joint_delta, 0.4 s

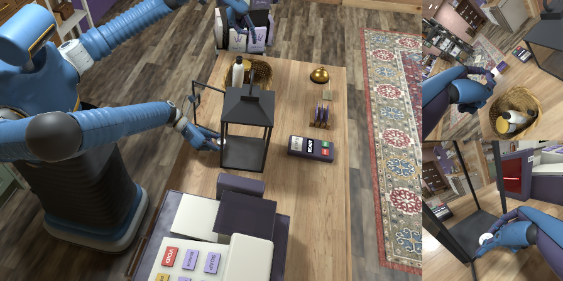R joints 137 18 -129 120 -130 75 12, 759 19 42, 68 43 -59, 51 -86 -4, 24, tips 17 13 145, 15 67 143, 6 37 68, -9 35 60. L joints 120 48 -71 96 80 -98 46, 745 285 332, 0 0 -100, -100 0 0, 0, tips 34 -90 107, 30 -118 142, 6 -31 68, -9 -28 61. Torso joints 223. Camera 924 -746 970, -16 63 -76, 97 25 0

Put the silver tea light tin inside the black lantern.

R471499505439488476464485t500505501i501494499m500500500r500500500 L500501500501500500500500t500500500i500500500m500500501r500500501
